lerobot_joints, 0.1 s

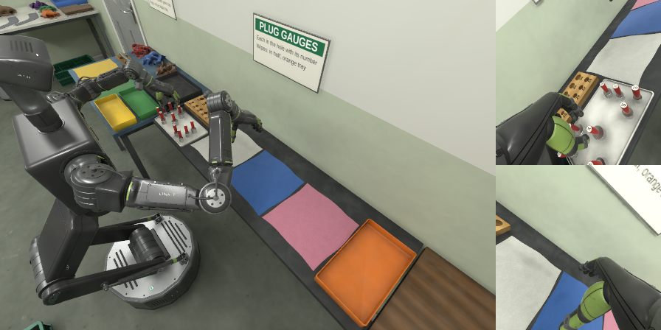R joints 70 40 -46 102 -129 97 -138, 554 -213 179, 0 0 -100, 100 0 0, 96, tips 15 -12 123, 21 106 124, 4 106 125, -13 107 122, -28 104 102. L joints 49 62 -36 123 67 -79 24, 448 241 118, 0 0 -100, -91 42 0, 34, tips 15 -22 124, 24 -72 126, 6 -72 126, -10 -41 66, -21 -39 60. Torso joints 337. Base. Camera 123 -766 794, 41 51 -75, 77 -64 -1
{"right_j1.pos": 69.8, "right_j2.pos": 40.3, "right_j3.pos": -45.9, "right_j4.pos": 101.8, "right_j5.pos": -129.4, "right_j6.pos": 96.8, "right_j7.pos": -137.7, "right_grip.pos": 100, "right_thumb_x.pos": 14.9, "right_thumb_y.pos": -12.0, "right_thumb_z.pos": 123.1, "right_index_x.pos": 21.1, "right_index_y.pos": 105.6, "right_index_z.pos": 124.2, "right_middle_x.pos": 3.9, "right_middle_y.pos": 106.3, "right_middle_z.pos": 125.3, "right_ring_x.pos": -12.6, "right_ring_y.pos": 106.7, "right_ring_z.pos": 121.6, "right_little_x.pos": -28.2, "right_little_y.pos": 104.3, "right_little_z.pos": 102.2, "left_j1.pos": 48.8, "left_j2.pos": 62.1, "left_j3.pos": -36.1, "left_j4.pos": 122.8, "left_j5.pos": 67.3, "left_j6.pos": -79.0, "left_j7.pos": 24.2, "left_grip.pos": 36, "left_thumb_x.pos": 15.0, "left_thumb_y.pos": -22.5, "left_thumb_z.pos": 124.3, "left_index_x.pos": 23.5, "left_index_y.pos": -71.5, "left_index_z.pos": 125.7, "left_middle_x.pos": 6.5, "left_middle_y.pos": -71.9, "left_middle_z.pos": 125.7, "left_ring_x.pos": -9.6, "left_ring_y.pos": -40.5, "left_ring_z.pos": 66.2, "left_little_x.pos": -21.4, "left_little_y.pos": -39.0, "left_little_z.pos": 60.0, "t1.pos": 336.5, "forward.pos": 0.0, "left.pos": 0.0, "turn_left.pos": 0.0}

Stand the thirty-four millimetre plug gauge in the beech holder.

{"right_j1.pos": 69.8, "right_j2.pos": 40.3, "right_j3.pos": -45.9, "right_j4.pos": 101.8, "right_j5.pos": -129.4, "right_j6.pos": 96.8, "right_j7.pos": -137.7, "right_grip.pos": 100, "right_thumb_x.pos": 14.9, "right_thumb_y.pos": -12.0, "right_thumb_z.pos": 123.1, "right_index_x.pos": 21.1, "right_index_y.pos": 105.6, "right_index_z.pos": 124.3, "right_middle_x.pos": 3.9, "right_middle_y.pos": 106.3, "right_middle_z.pos": 125.3, "right_ring_x.pos": -12.6, "right_ring_y.pos": 106.7, "right_ring_z.pos": 121.6, "right_little_x.pos": -28.2, "right_little_y.pos": 104.3, "right_little_z.pos": 102.2, "left_j1.pos": 47.6, "left_j2.pos": 62.3, "left_j3.pos": -36.2, "left_j4.pos": 122.0, "left_j5.pos": 68.4, "left_j6.pos": -77.0, "left_j7.pos": 20.6, "left_grip.pos": 35, "left_thumb_x.pos": 15.2, "left_thumb_y.pos": -22.8, "left_thumb_z.pos": 124.0, "left_index_x.pos": 23.4, "left_index_y.pos": -71.5, "left_index_z.pos": 125.9, "left_middle_x.pos": 6.5, "left_middle_y.pos": -71.7, "left_middle_z.pos": 124.8, "left_ring_x.pos": -9.7, "left_ring_y.pos": -40.6, "left_ring_z.pos": 65.5, "left_little_x.pos": -21.1, "left_little_y.pos": -39.0, "left_little_z.pos": 60.3, "t1.pos": 336.5, "forward.pos": 0.0, "left.pos": 0.0, "turn_left.pos": 0.0}
